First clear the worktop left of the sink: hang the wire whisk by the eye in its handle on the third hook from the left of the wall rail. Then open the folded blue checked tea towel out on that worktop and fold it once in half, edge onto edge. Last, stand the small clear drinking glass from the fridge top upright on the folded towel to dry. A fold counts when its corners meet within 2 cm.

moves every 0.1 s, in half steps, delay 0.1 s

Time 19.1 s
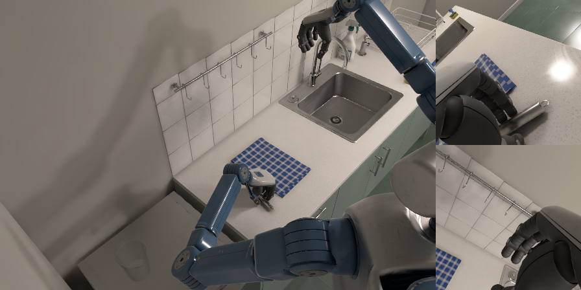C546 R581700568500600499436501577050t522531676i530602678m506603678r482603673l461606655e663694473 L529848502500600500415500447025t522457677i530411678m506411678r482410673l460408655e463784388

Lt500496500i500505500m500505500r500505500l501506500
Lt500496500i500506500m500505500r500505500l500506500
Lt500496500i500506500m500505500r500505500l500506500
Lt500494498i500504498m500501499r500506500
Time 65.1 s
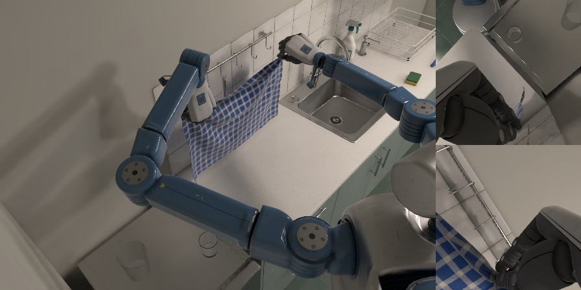C546 R560738622465558574436428526000t520553678i530570678m506569678r482570673l461573655e651712472 L454735523458572555457430557000t514442675i528432677m505426680r482430673l461427655e436696410

hold
L505496496
hold
hold
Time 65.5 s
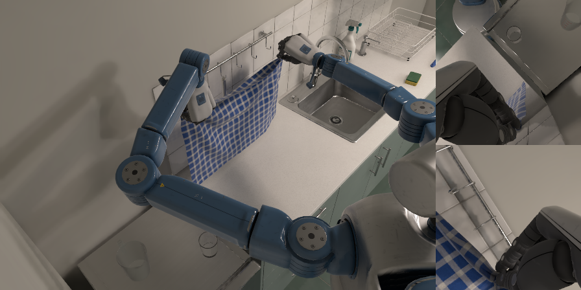C546 R560738622465558574436428526000t520553678i530570678m506569678r482570673l461573655e651712472 L454735523458572555457430557000t514442675i528432677m505426680r482430673l461427655e436696410

hold
hold
hold
hold
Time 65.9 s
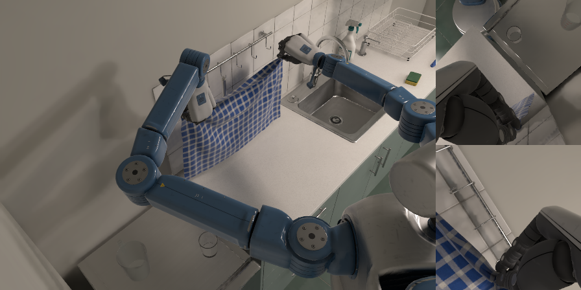C546 R560738622465558574436428526000t520553678i530570678m506569678r482570673l461573655e651712472 L454735523458572555457430557000t514442675i528432677m505426680r482430673l461427655e436696410

hold
hold
hold
hold
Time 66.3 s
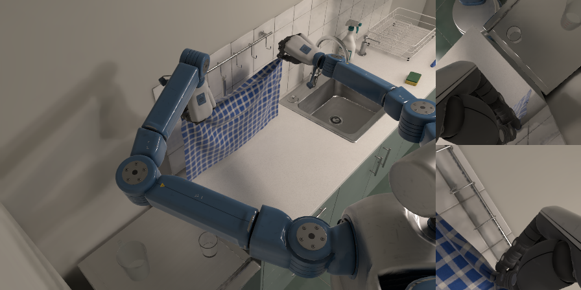C546 R560738622465558574436428526000t520553678i530570678m506569678r482570673l461573655e651712472 L454735523458572555457430557000t514442675i528432677m505426680r482430673l461427655e436696410

hold
hold
hold
hold
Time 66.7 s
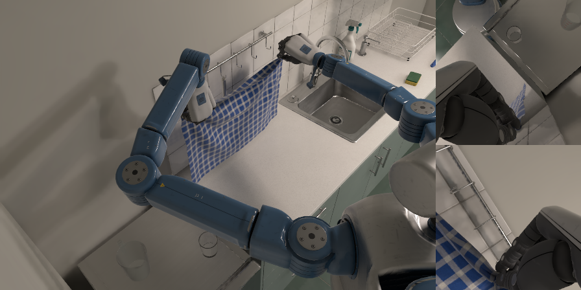C546 R560738622465558574436428526000t520553678i530570678m506569678r482570673l461573655e651712472 L454735523458572555457430557000t514442675i528432677m505426680r482430673l461427655e436696410

hold
hold
hold
hold
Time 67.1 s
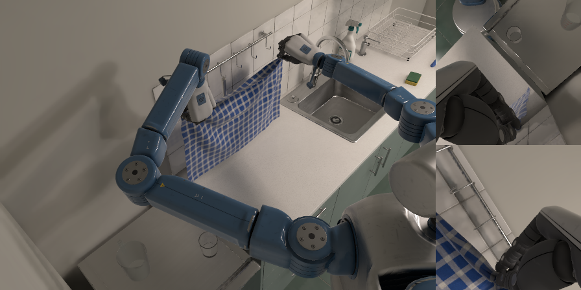C546 R560738622465558574436428526000t520553678i530570678m506569678r482570673l461573655e651712472 L454735523458572555457430557000t514442675i528432677m505426680r482430673l461427655e436696410

hold
hold
hold
hold
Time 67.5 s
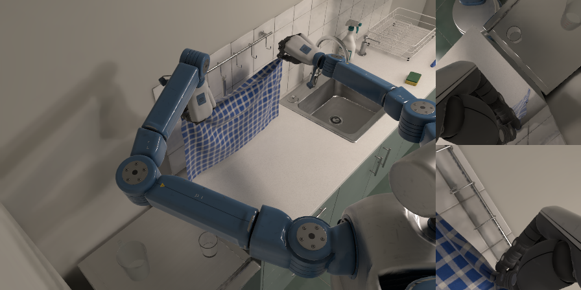C546 R560738622465558574436428526000t520553678i530570678m506569678r482570673l461573655e651712472 L454735523458572555457430557000t514442675i528432677m505426680r482430673l461427655e436696410

hold
hold
hold
hold
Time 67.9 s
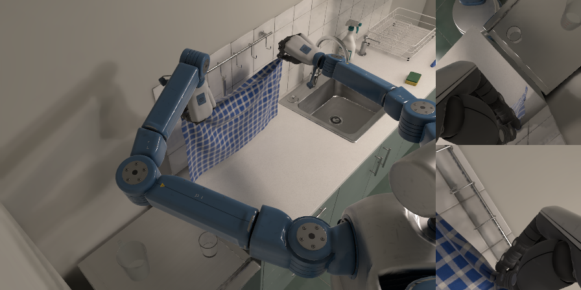C546 R560738622465558574436428526000t520553678i530570678m506569678r482570673l461573655e651712472 L454735523458572555457430557000t514442675i528432677m505426680r482430673l461427655e436696410

hold
hold
hold
hold
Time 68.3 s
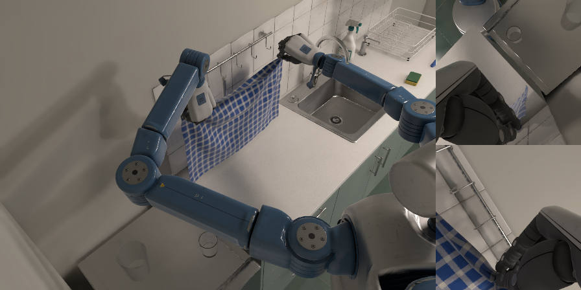C546 R560738622465558574436428526000t520553678i530570678m506569678r482570673l461573655e651712472 L454735523458572555457430557000t514442675i528432677m505426680r482430673l461427655e436696410

hold
hold
hold
hold
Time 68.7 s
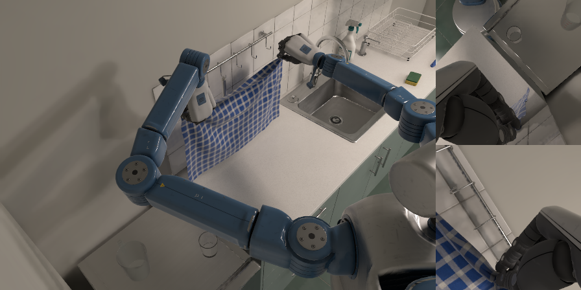C546 R560738622465558574436428526000t520553678i530570678m506569678r482570673l461573655e651712472 L454735523458572555457430557000t514442675i528432677m505426680r482430673l461427655e436696410

hold
hold
hold
hold
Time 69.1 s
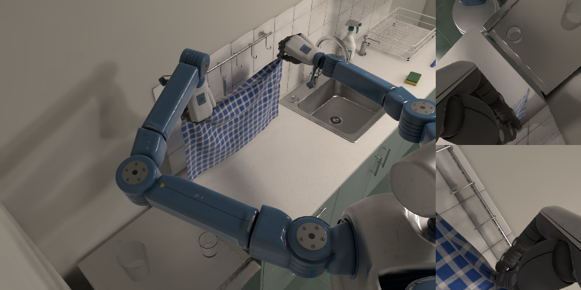C546 R560738622465558574436428526000t520553678i530570678m506569678r482570673l461573655e651712472 L454735523458572555457430557000t514442675i528432677m505426680r482430673l461427655e436696410

hold
hold
hold
hold
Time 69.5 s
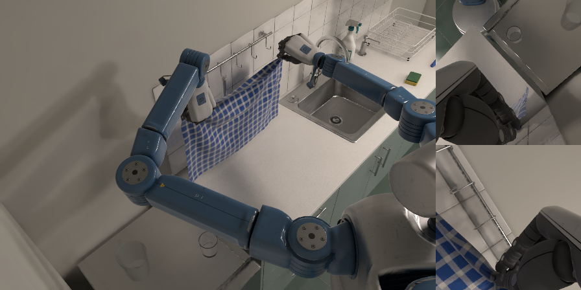C546 R560738622465558574436428526000t520553678i530570678m506569678r482570673l461573655e651712472 L454735523458572555457430557000t514442675i528432677m505426680r482430673l461427655e436696410

hold
hold
hold
hold
